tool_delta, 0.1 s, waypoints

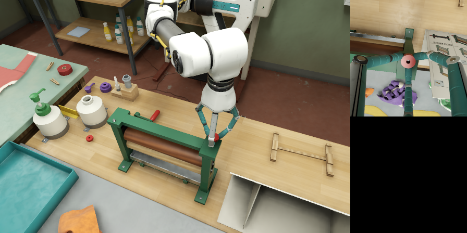R 85 565 418, 0 100 0, 69 0 -73, 23, tips 0 -19 199, 15 8 198, -16 9 199. Base. Camera 830, -4 75 66, 100 5 0

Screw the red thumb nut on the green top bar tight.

R500500498500500450485t500504499i495498499m504496499 B499500500
